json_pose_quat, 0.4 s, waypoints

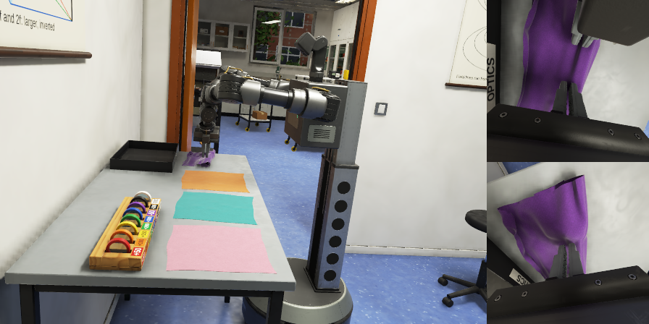R 520 -82 39, 1 22 -97, -100 5 0, 6. L 526 3 39, 0 -23 -97, -100 5 -1, 6. Base. Camera 546 1766 464, -11 -96 -25, -99 9 9
{"right": {"position": [0.520, -0.082, 0.039], "rotation": [0.082, -0.686, 0.719, 0.078], "gripper": 0.006}, "left": {"position": [0.526, 0.003, 0.039], "rotation": [0.080, 0.686, -0.719, 0.081], "gripper": 0.006}, "base": [0.000, 0.000, 0.000]}

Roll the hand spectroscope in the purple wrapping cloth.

{"right": {"position": [0.511, -0.081, 0.037], "rotation": [0.081, -0.686, 0.719, 0.079], "gripper": 0.008}, "left": {"position": [0.517, 0.004, 0.036], "rotation": [0.080, 0.686, -0.719, 0.079], "gripper": 0.008}}
